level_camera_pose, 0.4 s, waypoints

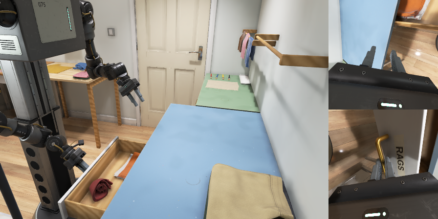R -358 706 792, 71 67 -20, 65 -74 -17, 10. L -138 453 1068, 56 76 -33, -74 64 21, 40. Base. Camera 1410, 0 42 91, 100 0 0
R411676448571567480565426483010 L466613517556576467426564521040 B500500500

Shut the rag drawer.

R449676437572567480564426483007
